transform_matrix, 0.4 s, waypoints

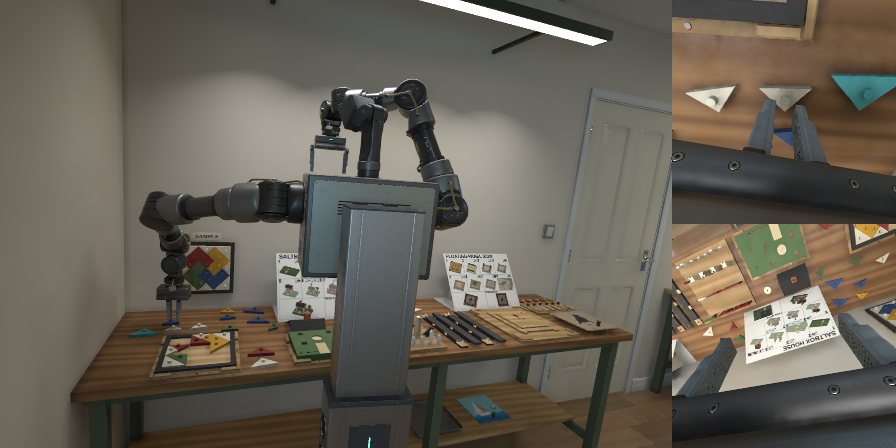R 382 65 1452, 0 0 -100, 0 100 0, 110. L 420 608 858, 0 0 -100, 3 100 0, 19. Base. Camera -903 260 1434, 97 -18 -14, -17 -98 8
right matrix: -1.000 -0.001 0.000 0.382 -0.001 1.000 -0.001 0.065 0.000 -0.001 -1.000 1.452; gripper: 0.110
left matrix: -0.999 0.035 -0.005 0.420 0.035 0.999 -0.002 0.608 0.005 -0.002 -1.000 0.858; gripper: 0.019
base: 0.000 0.000 0.000

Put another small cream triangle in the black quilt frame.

right matrix: -1.000 0.000 0.000 0.381 0.000 1.000 -0.001 0.066 0.000 -0.001 -1.000 1.452
left matrix: -0.999 0.034 -0.002 0.421 0.034 0.999 0.002 0.609 0.002 0.002 -1.000 0.825
